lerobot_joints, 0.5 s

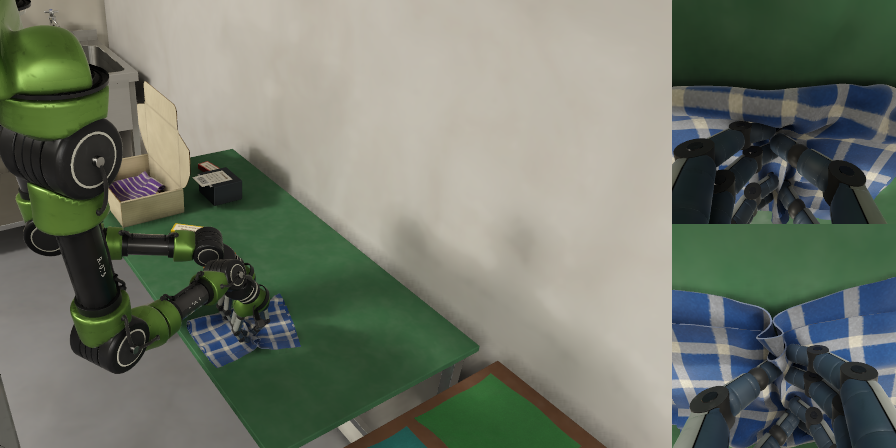R joints -28 0 85 -23 -49 -133, 485 -28 18, 2 12 -99, -99 12 -1, 0, tips 0 -8 145, 12 10 145, -12 7 147. L joints -23 0 84 -7 -44 -158, 494 38 18, -1 -13 -99, 99 -12 0, 0, tips 0 -3 141, 12 -16 143, -12 -9 148. Torso joints 795. Base. Camera -82 -1055 1071, 53 67 -52, 81 -57 9
{"right_j1.pos": -27.9, "right_j2.pos": -0.4, "right_j3.pos": 84.6, "right_j4.pos": -22.9, "right_j5.pos": -48.8, "right_j6.pos": -132.9, "right_grip.pos": 0, "right_thumb_x.pos": 0.0, "right_thumb_y.pos": -8.3, "right_thumb_z.pos": 145.0, "right_index_x.pos": 11.5, "right_index_y.pos": 9.6, "right_index_z.pos": 145.5, "right_middle_x.pos": -11.5, "right_middle_y.pos": 6.7, "right_middle_z.pos": 147.1, "left_j1.pos": -22.9, "left_j2.pos": 0.1, "left_j3.pos": 84.1, "left_j4.pos": -7.0, "left_j5.pos": -43.8, "left_j6.pos": -158.0, "left_grip.pos": 0, "left_thumb_x.pos": 0.0, "left_thumb_y.pos": -3.1, "left_thumb_z.pos": 141.5, "left_index_x.pos": 11.5, "left_index_y.pos": -15.7, "left_index_z.pos": 143.0, "left_middle_x.pos": -11.5, "left_middle_y.pos": -9.1, "left_middle_z.pos": 148.4, "t1.pos": 794.8, "forward.pos": 0.0, "left.pos": 0.0, "turn_left.pos": 0.0}

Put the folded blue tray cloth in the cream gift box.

{"right_j1.pos": -27.7, "right_j2.pos": -0.3, "right_j3.pos": 84.1, "right_j4.pos": -23.0, "right_j5.pos": -48.5, "right_j6.pos": -133.0, "right_grip.pos": 0, "right_thumb_x.pos": 0.0, "right_thumb_y.pos": 20.3, "right_thumb_z.pos": 127.1, "right_index_x.pos": 11.5, "right_index_y.pos": -10.9, "right_index_z.pos": 135.5, "right_middle_x.pos": -11.5, "right_middle_y.pos": -18.0, "right_middle_z.pos": 133.6, "left_j1.pos": -22.8, "left_j2.pos": 0.1, "left_j3.pos": 83.9, "left_j4.pos": -7.2, "left_j5.pos": -43.8, "left_j6.pos": -158.2, "left_grip.pos": 0, "left_thumb_x.pos": 0.0, "left_thumb_y.pos": -9.3, "left_thumb_z.pos": 135.8, "left_index_x.pos": 11.5, "left_index_y.pos": -13.7, "left_index_z.pos": 141.9, "left_middle_x.pos": -11.5, "left_middle_y.pos": 7.4, "left_middle_z.pos": 138.9, "t1.pos": 794.3, "forward.pos": 0.0, "left.pos": 0.1, "turn_left.pos": 0.0}
